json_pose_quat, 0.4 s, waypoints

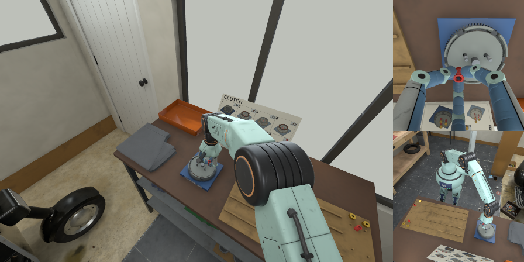R 457 467 116, 0 0 -100, 49 87 0, 10, tips 0 -12 146, 11 7 145, -12 7 146. Base. Camera 36 256 776, 59 40 -70, 56 -83 0
{"arm": {"position": [0.457, 0.467, 0.116], "rotation": [0.001, 0.255, 0.967, 0.000], "gripper": 0.010, "thumb": [0.000, -0.012, 0.146], "index": [0.011, 0.007, 0.145], "middle": [-0.012, 0.007, 0.146]}, "base": [0.000, 0.000, 0.000]}

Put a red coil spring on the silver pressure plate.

{"arm": {"position": [0.444, 0.526, 0.110], "rotation": [-0.003, 0.253, 0.967, 0.003], "gripper": 0.000, "thumb": [0.000, -0.002, 0.140], "index": [-0.003, 0.001, 0.137], "middle": [0.003, -0.003, 0.137]}, "base": [0.000, 0.000, 0.001]}
